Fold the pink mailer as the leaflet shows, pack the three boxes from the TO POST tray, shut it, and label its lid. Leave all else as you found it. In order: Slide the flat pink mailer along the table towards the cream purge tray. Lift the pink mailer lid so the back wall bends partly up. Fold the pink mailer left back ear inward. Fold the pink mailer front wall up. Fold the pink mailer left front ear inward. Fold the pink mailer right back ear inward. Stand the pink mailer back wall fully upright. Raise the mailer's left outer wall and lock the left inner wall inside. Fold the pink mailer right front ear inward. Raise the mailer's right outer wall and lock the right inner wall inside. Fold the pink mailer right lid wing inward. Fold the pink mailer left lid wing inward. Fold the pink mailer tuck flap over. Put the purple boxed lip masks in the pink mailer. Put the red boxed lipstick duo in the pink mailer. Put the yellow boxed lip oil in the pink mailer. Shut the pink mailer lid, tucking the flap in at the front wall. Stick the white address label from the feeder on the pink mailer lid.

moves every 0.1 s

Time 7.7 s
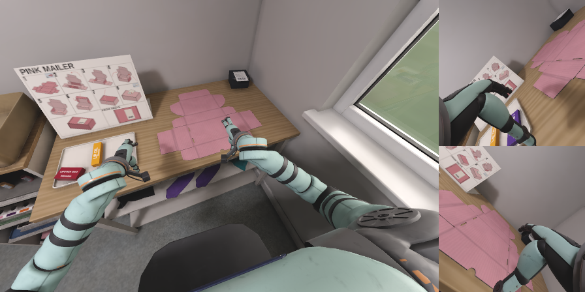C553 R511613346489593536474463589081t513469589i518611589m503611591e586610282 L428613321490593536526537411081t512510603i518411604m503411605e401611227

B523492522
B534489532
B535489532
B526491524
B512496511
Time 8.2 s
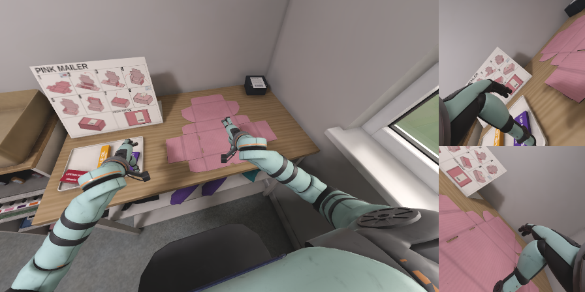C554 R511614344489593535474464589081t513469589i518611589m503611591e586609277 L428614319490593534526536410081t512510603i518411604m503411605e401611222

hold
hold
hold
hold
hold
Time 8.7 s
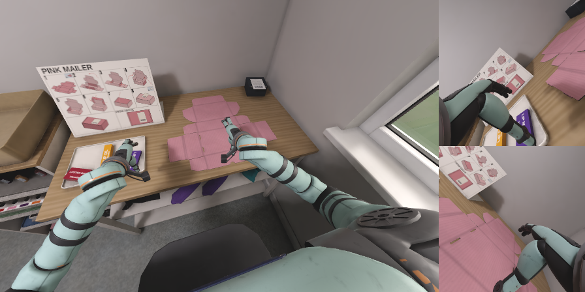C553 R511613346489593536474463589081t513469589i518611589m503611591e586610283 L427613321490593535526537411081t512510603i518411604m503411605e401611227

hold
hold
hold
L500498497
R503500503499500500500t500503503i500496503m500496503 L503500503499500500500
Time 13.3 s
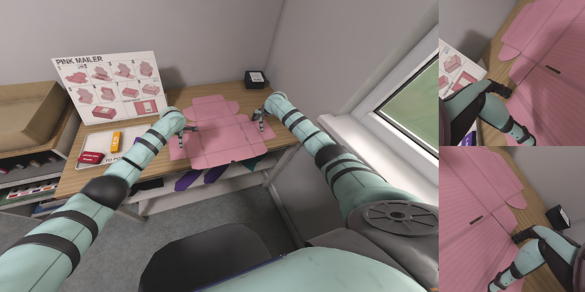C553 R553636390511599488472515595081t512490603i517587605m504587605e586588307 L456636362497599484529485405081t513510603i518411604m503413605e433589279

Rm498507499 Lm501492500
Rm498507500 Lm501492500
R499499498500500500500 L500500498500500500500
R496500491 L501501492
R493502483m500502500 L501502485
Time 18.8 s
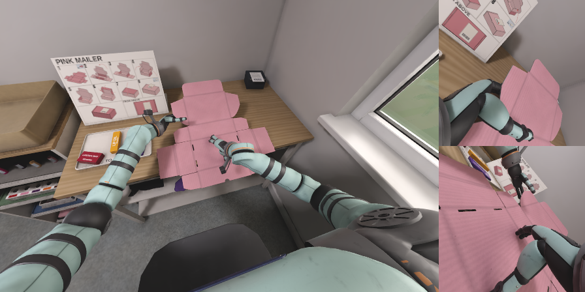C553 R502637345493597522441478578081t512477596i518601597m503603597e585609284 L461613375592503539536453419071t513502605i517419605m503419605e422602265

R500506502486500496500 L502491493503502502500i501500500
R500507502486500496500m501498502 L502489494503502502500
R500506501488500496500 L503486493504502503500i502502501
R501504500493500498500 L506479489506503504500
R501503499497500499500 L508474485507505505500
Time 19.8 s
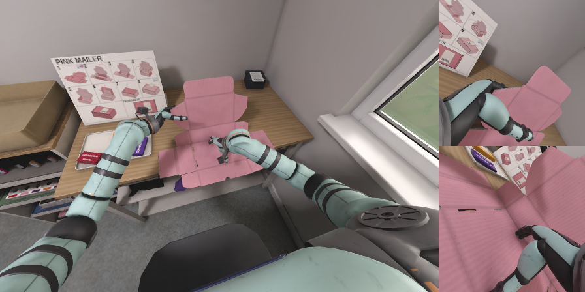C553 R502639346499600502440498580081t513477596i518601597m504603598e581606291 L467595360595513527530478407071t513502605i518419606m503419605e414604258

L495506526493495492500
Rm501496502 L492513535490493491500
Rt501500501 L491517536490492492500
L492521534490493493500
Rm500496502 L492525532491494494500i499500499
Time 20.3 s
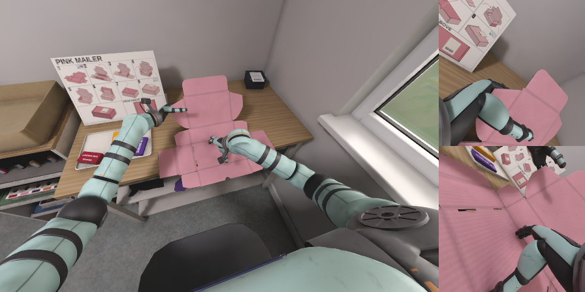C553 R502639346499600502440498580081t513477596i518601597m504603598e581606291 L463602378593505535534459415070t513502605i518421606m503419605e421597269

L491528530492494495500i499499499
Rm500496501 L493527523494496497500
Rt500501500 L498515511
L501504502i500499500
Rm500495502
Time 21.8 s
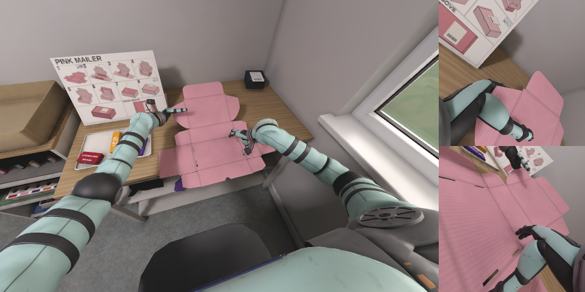C553 R529634354500600502440499580081t513478596i518601597m504602598e600596288 L460613388592503540536450421071t513502605i518419605m503419605e430587279

R550498515
R550498514500500498500
R550498514
R543501512501500499500
R524510506
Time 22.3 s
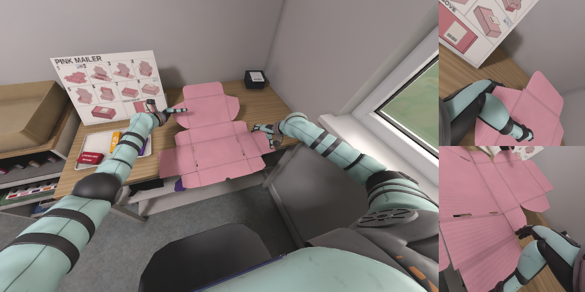C553 R556635362502600503440499580081t513478596i518601597m504602598e612586284 L460613388592503540536450421071t513502605i518419605m503419605e430587279

R506517501 Li500499500
R499515499
R498509499
R499508498
hold
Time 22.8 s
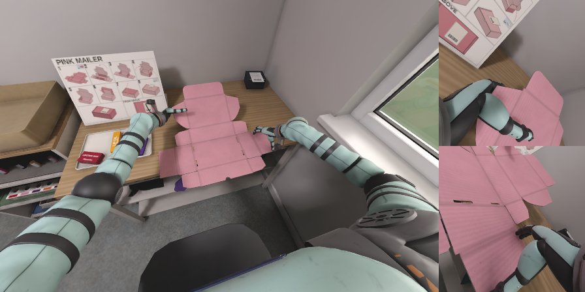C553 R558640364502600504440498580081t512478596i518601597m503603597e611588284 L460612389592503540536450421071t513502605i518418605m503419605e430587280

Rt501499500
Rm501499501
Rt501500500
Li500501501
hold
Ri500501500m501501501
Rt501504502i500499500m500500501 Li501501500
Rt501508504i500496502m500498501
Rt501511505i500494503
Rt501512506i500494503m500497502
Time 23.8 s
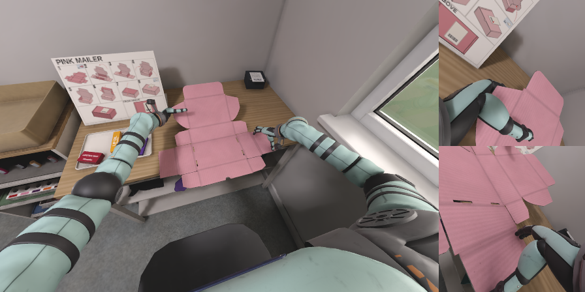C553 R558640364502600504440498580081t512478596i518599598m503602597e611588284 L460613388592503540536450421070t513502605i518420606m503419605e430587280

Rt501512505 L503488492502500501500i500499500
Rt501511505 L507474480504502503500
Rt501510504i500496501 L510469470506504505500
Rt501509504i500497501 L510470464509506505500i499500500
Rt501507503m500497501 L510475462511507507500i499500499
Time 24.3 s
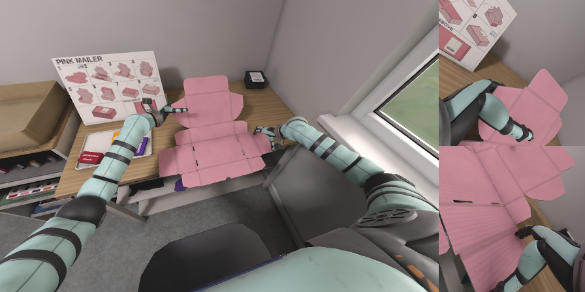C553 R558640364502600504440498580081t512479597i518598598m503602597e611588284 L464599374593506535535463414071t513502605i518418606m503419605e420598268

L510480462511508508500
L510485461511509509500
Rt501508504 L509489461511510510500i500501500
L507493473508507507500
L503497490504503503500
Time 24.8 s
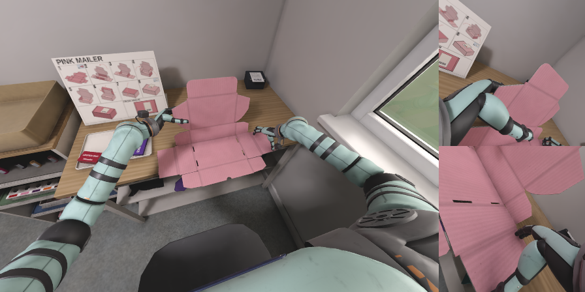C553 R558640364502600503440499580081t511478597i518599597m503602596e612588284 L469594356596516525527483405071t513502605i518418605m503419605e412604256

hold
L501499500500501500500i500501501
L501499500
Li500502501
L501499500
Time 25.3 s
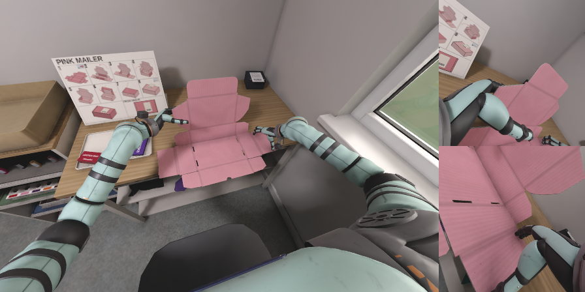C553 R558640364502600503440499580081t511478597i518599597m503602597e611588284 L469594356596516524526484405071t513502605i518419605m503419605e411604256

L504499488503502503500
L508498471508505507500
L511500460508506510500
L513503457505505511500
L514508457504504512500
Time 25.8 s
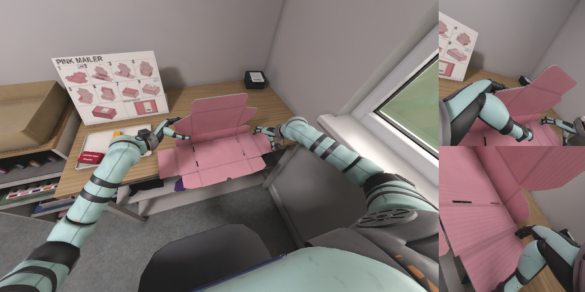C553 R558640364502600503439499580081t511478597i518599597m504602596e611588284 L474595338594529519520498402071t513502605i518419606m503417605e408608246

L513512457504504512500
L512517459504504511500i500499500m500502500
L512522461503504511500m500503500
L509517474502502508500
hold
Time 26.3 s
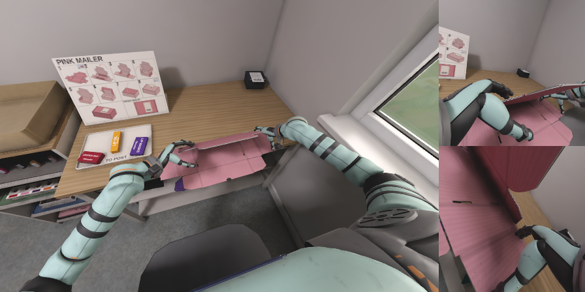C553 R557640364502600503440499580081t511478597i518599597m504603596e611588285 L479605319588545518516507402072t513502605i518419606m503418605e408614231

L498493509499500497500m500503500
L494483525497500493500m500503500
L491480534496499491500
L490481537496497490500
L490485538497497490500
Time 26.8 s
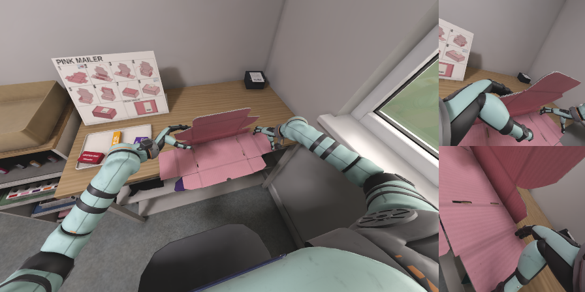C553 R558640364502600503440499580081t511478597i518599597m504602596e611588285 L475596334593532517518499402070t513502605i518419606m503420605e406610242

L490489539497497489500
L490493540495495489500
L490496540494494490500
L491500539492493491500m500500501
L491503537490492491500
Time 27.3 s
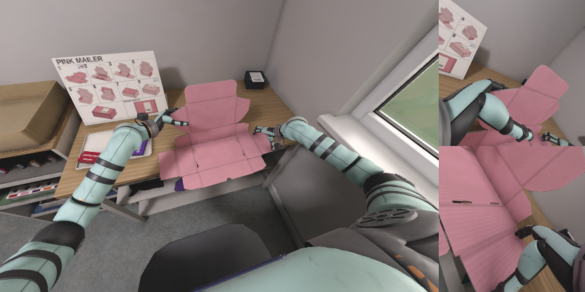C553 R558640364502600503440499580081t511478597i518599597m504602596e611588284 L469594356596516523526484405070t513502605i518419606m503420606e409604255

L492506536490492490500m500499500
L493508535490491491500
L492512535490491492500
L492515535490492493500m500499500
L495512524493495495500
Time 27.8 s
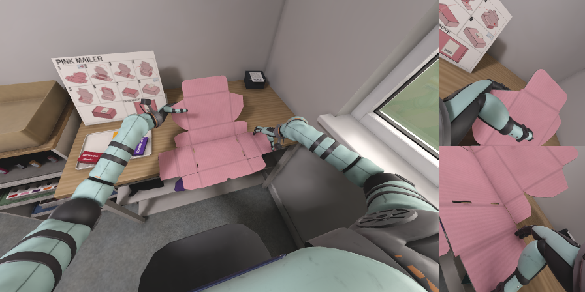C553 R557640364502600503439499580081t511478597i518599597m504602596e611588284 L464599375594505534534462414071t513502605i518419606m503419605e417598267

L498506510
Rt502509504m500497502 L500501502499499500500
hold
hold
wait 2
Li500501499
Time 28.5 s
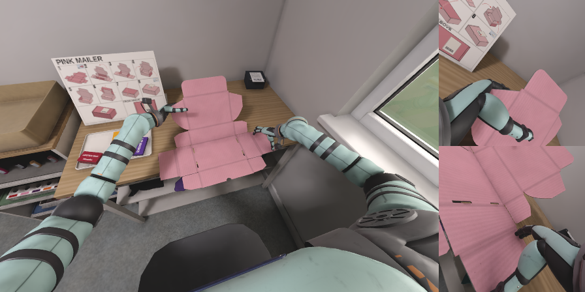C553 R558640364502600504440499580081t511479597i518599597m504603597e611588284 L464600376593505535534461415071t513502605i518419606m503419605e418597269

L500500501
hold
Li500499500
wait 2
R500500499t502512505i499495502m500496502e498504499 L480502495
R500492499t503524508i499487505m500491503 L459505489
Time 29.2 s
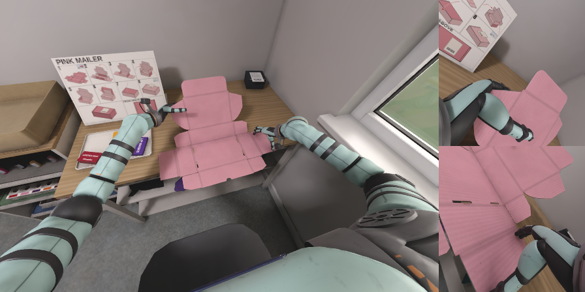C553 R557639364502600503440499580081t512480597i518598598m504602597e611588284 L460601376593506535535460415071t513502605i518419605m503419605e416597267

R495487498501493500500t503536508i499480506m500487503 L453506485500501502500
R489485496503486499500t502531505i500483504 L457507482501503504500
R483489494504484499500i500488503m500492503 L474511482502506508500
R480494494503483499500t499470493i501518495m500509500 L491514483503509512500
R487498496501489500500 L499510490502506509500
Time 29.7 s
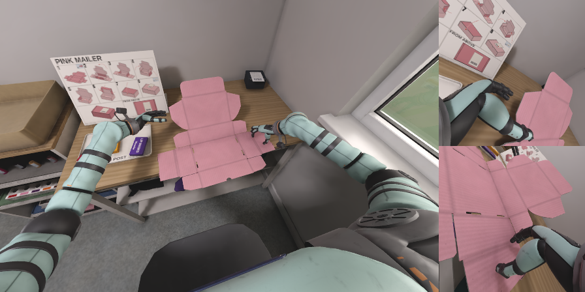C553 R551634362503600508422497563063t514510606i517581604m504590601e611586286 L443608366595516528532467411071t513502605i518419605m503419605e407598259

Rt499470492 L500503496500502503500
R500499499500500500500
hold
hold
R489498497502493500500 L500506492501504506500
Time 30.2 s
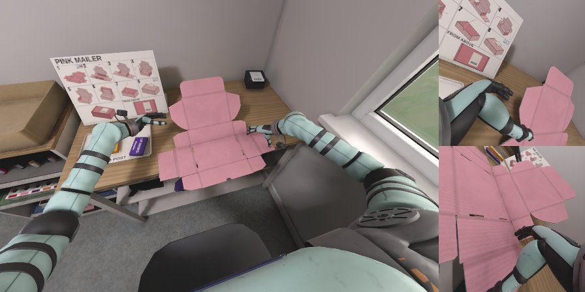C553 R550634361502600508421497561081t513480598i518598598m504599600e611586286 L443609365595519526531468411071t513502605i518419605m503419605e406598259

R480498495503485499500 L500514487502509513500
R477498494503483499500 L500517485503510515500
R476498495503483499500 L500517485503510515500
R476499494503483499500 L500516485503510515500
R476498494503483499500 L501517484502510514500
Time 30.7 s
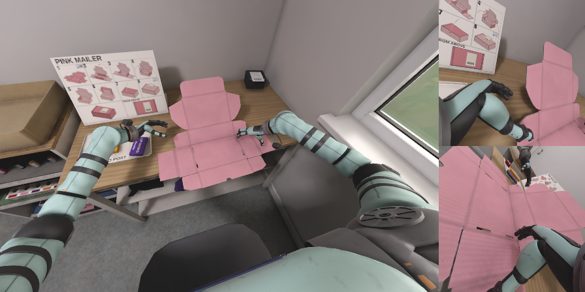C553 R538634359501599515406496534081t513480598i518598598m504599600e606588290 L443619358589543511522480405071t513502605i518419605m503419605e404598256

R476498494503483499500 L502517484502511514500
R477499494503483499500 L501516484503510515500
R476499494503483500500 L501517484503510515500
R476498494503483500500 L505516486502510514500
R476498494503483499500 L518512493501508511500
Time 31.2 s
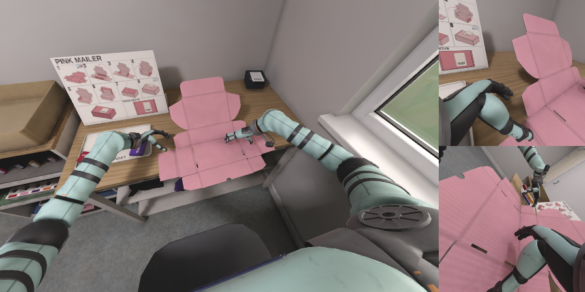C553 R525634356496598520400496500081t513480598i518598598m504599600e599590296 L445630349575567498507488401071t513502605i518419605m503419605e402599254

R477499494503483499500 L529507500501505508500
R477499494503483499500 L522503502
R479500495502485499500 L508500500500501501500
R487505496501491499500
R495511498
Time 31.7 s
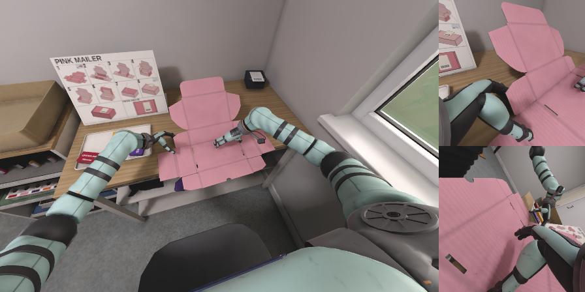C553 R514636354492597523404499473081t513480598i518598598m504599600e590591301 L453633349569572494503489401071t513502605i518419605m503419605e406599257

R499512499
R501509499 L502497497501499500500
R501504499 L510493490502498502500
R501503499500500500500m500499500 L519490481502496504500
Rm500499500 L525490477503493507500
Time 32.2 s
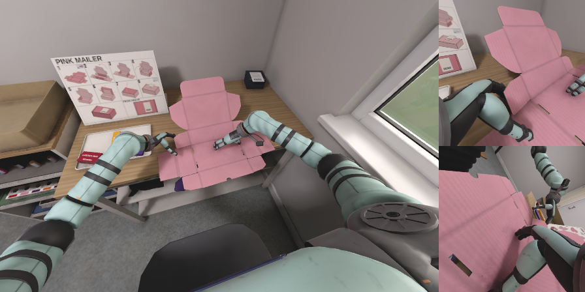C553 R513639354492597523404498472081t512480598i518599598m503600600e589593301 L457631346567574499507492401071t513502605i517418605m503419605e404601253

Ri500499501 L528492477504491510500
L532494482504490511500
Rt502501501 L536497488502491512500i501502501
Ri501499501 L537498498500495513500
L536500508498498513500
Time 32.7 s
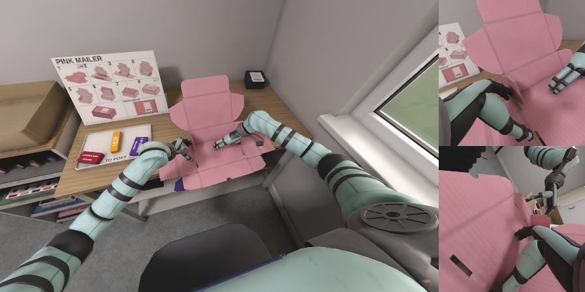C553 R513639354492597523404498472081t512479598i517599598m503599599e589593302 L474629339549587512524500403071t513502605i517418605m503419605e415608252

L533505516497500512500i501502501
L526510519497501511500i501501500e523484532
L515509516499501508500e512484525
Rt503502500 L505506511500500504500
L502502505500500502500
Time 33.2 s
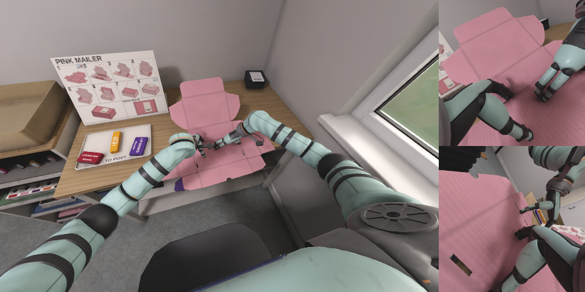C553 R513639354492597523404499472081t512479598i517599599m503599600e588593301 L485633347533594509524500403070t513502605i518420606m503419605e426603265

Rt503502501i501498501 L500499499500500500500i500499500
R500503499t504501501 L494493491500500496500
Ri502497501 L489488483501500493500e486511482
L484488481502500492500i499499500e483512478
L479491484502500491500
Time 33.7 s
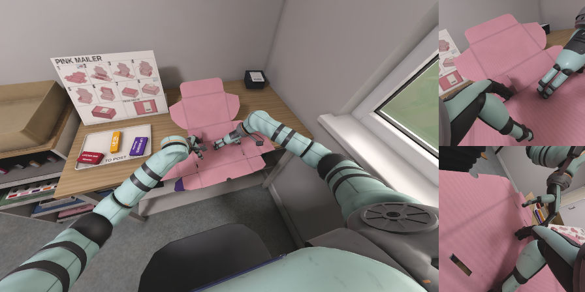C553 R513639354492597523404498472081t513479598i518599598m503599600e588593301 L481630341541591510524500403071t513502605i518419606m503419605e421607259

L475495489502500491500
Rt503502501 L475498492502500492500
L484499496501500495500
hold
Rt503503501
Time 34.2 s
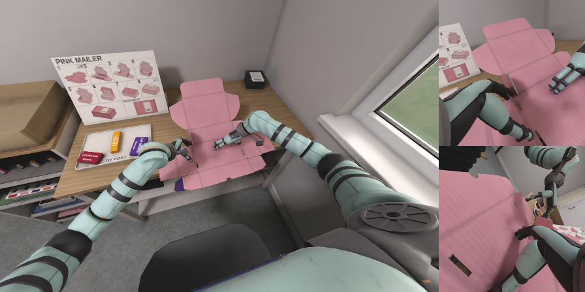C553 R513639354492597523404498472081t513479598i518599598m503599600e589593302 L472629338551585513524500403071t513502605i517419606m503419605e413608251

hold
hold
Rt504503501i502497501
Rt505502501 L500498499
Rt504503501 L500498498
Ri501496502
